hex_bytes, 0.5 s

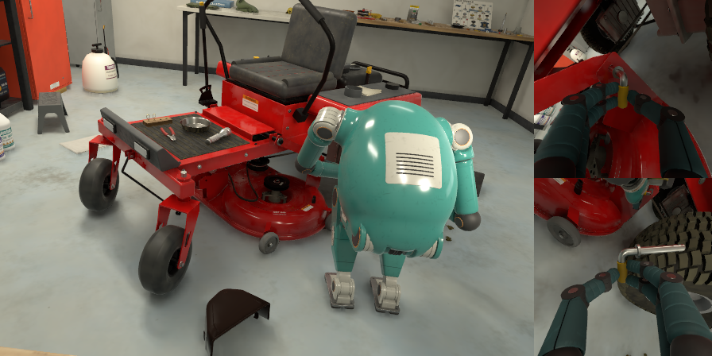R 655 888 1775, -44 56 70, 25 -67 70, 7, tips 0 -13 145, 12 12 146, -12 10 146. L 409 922 2001, -38 31 87, 72 69 7, 8, tips 0 13 145, 12 -12 146, -12 -12 146. Base. Camera 1189, 4 45 89, 100 -10 0

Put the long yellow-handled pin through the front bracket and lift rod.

800800800800800800FFF8008008008008008008008008007FE7B888F800800800FFF800800800800800800800800800800800800
